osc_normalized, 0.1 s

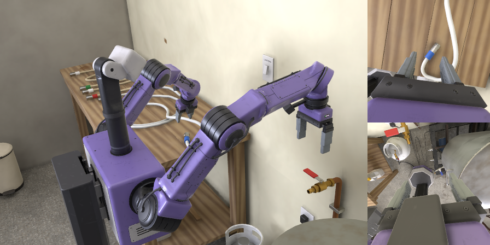R 582 -256 371, 0 0 -100, 0 -100 0, 94. L 496 529 155, -2 44 -90, 100 4 -1, 56. Camera -175 -1050 1008, 35 82 -46, 90 -43 -9

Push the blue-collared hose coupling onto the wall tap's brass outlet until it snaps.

[0.000, 0.000, 0.000, 0.000, 0.000, 0.000, -1.00, 0.006, 0.012, -0.069, 0.035, 0.008, -0.109, -0.19]
